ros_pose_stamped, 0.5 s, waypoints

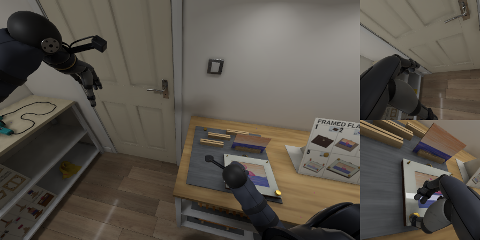R 346 -329 69, 0 0 -100, 55 -84 0, 30, tips 15 24 124, 24 69 125, 6 69 125, -10 40 66, -21 39 59. L 608 142 442, 0 0 -100, -100 0 0, 96, tips 15 12 123, 21 -106 124, 4 -106 125, -13 -107 122, -28 -104 102. Base. Camera 129 -24 686, 72 -21 -66, -28 -96 0
right_pose: {position: {x: 0.3457, y: -0.3289, z: 0.0685}, orientation: {x: -0.959, y: -0.285, z: 0.000, w: 0.000}}
right_gripper: {position: 0.0298}
right_thumb: {thumb_x: 0.0147, thumb_y: 0.0245, thumb_z: 0.1244}
right_index: {index_x: 0.0240, index_y: 0.0692, index_z: 0.1253}
right_middle: {middle_x: 0.0063, middle_y: 0.0693, middle_z: 0.1252}
right_ring: {ring_x: -0.0100, ring_y: 0.0402, ring_z: 0.0657}
right_little: {little_x: -0.0211, little_y: 0.0392, little_z: 0.0593}
left_pose: {position: {x: 0.6083, y: 0.1420, z: 0.4416}, orientation: {x: -0.709, y: 0.706, z: -0.001, w: 0.000}}
left_gripper: {position: 0.0960}
left_thumb: {thumb_x: 0.0151, thumb_y: 0.0120, thumb_z: 0.1231}
left_index: {index_x: 0.0211, index_y: -0.1057, index_z: 0.1242}
left_middle: {middle_x: 0.0040, middle_y: -0.1062, middle_z: 0.1253}
left_ring: {ring_x: -0.0125, ring_y: -0.1069, ring_z: 0.1215}
left_little: {little_x: -0.0281, little_y: -0.1044, little_z: 0.1022}
base: {forward: 0.0000, left: 0.0000, turn_left: 0.000}

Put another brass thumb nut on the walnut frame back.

right_pose: {position: {x: 0.5263, y: -0.3533, z: 0.0723}, orientation: {x: -0.915, y: -0.404, z: -0.001, w: 0.001}}
right_thumb: {thumb_x: 0.0150, thumb_y: 0.0246, thumb_z: 0.1242}
right_index: {index_x: 0.0238, index_y: 0.0696, index_z: 0.1254}
right_ring: {ring_x: -0.0100, ring_y: 0.0403, ring_z: 0.0659}
right_little: {little_x: -0.0207, little_y: 0.0392, little_z: 0.0593}
left_pose: {position: {x: 0.6094, y: 0.1422, z: 0.4410}, orientation: {x: -0.709, y: 0.706, z: 0.000, w: 0.000}}
base: {forward: -0.0001, left: -0.0001, turn_left: 0.000}
